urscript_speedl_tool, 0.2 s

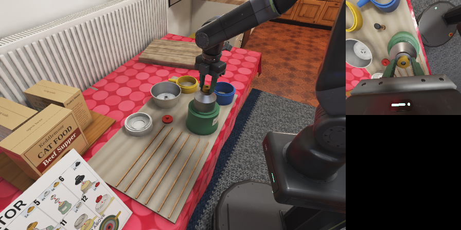R 137 458 645, 0 100 0, 68 0 -73, 42. Base. Camera 687, 0 69 72, 100 0 0

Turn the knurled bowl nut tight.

speedl(in_tool([0.000, 0.000, -0.002, 0.00, 0.00, 0.00]), a=5)
rq_move(136)
set_base([0.000, 0.000, 0.00])
